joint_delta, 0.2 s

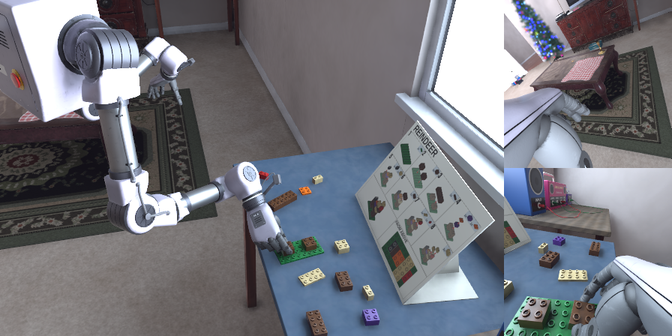R joints -16 14 93 -33 -89 148, 287 -505 770, 33 -35 -88, -67 -74 4, 16, tips 16 23 124, 22 63 125, 5 45 63, -12 43 56, -28 40 51. L joints 18 -1 96 140 104 -98, 520 273 865, 12 1 -99, 4 -100 0, 96, tips 15 12 123, 26 -105 124, 5 -106 125, -16 -106 122, -40 -102 103. Torso joints 493. Base. Camera -391 -1037 1664, 58 56 -59, 68 -73 -2

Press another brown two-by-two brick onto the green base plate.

R505519513556482476485t504525493i498475490m500500501r500500500l500500500 B500500500
